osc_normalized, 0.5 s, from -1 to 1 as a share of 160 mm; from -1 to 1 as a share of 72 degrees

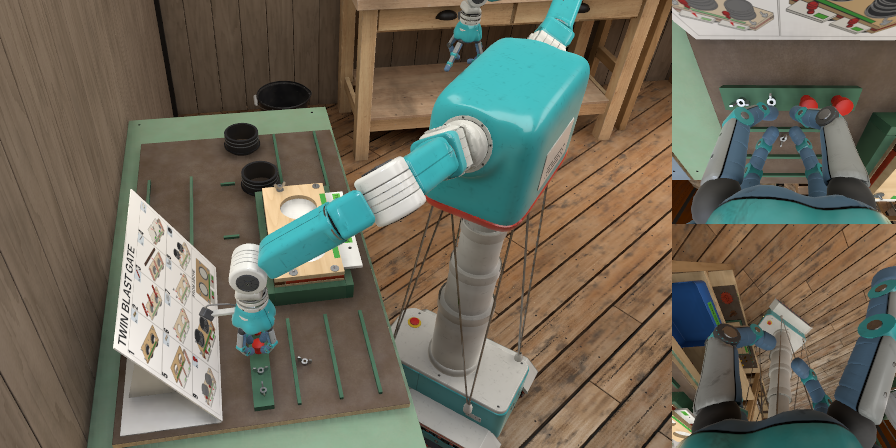R 288 -399 214, 0 0 -100, -99 11 0, 27, tips 0 -20 111, 96 0 108, 0 21 111, -95 0 110. L 197 730 100, 0 0 -100, 100 -3 0, 22, tips 0 18 123, 18 0 123, 0 -18 123, -18 0 123. Base. Camera -357 1322 1135, 40 -63 -67, -84 -55 2

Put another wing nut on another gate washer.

[0.000, 0.000, 0.000, 0.000, 0.000, 0.000, 0.57, 0.000, 0.000, 0.000, 0.000, 0.000, 0.000, 0.000, 0.000, 0.000, 0.000, 0.000, 0.000, -0.076, 0.066, -0.190, 0.004, 0.002, -0.002, 0.65, 0.000, 0.000, 0.000, 0.000, 0.000, 0.000, 0.000, 0.000, 0.000, 0.000, 0.000, 0.000, 0.000, 0.000, 0.000]
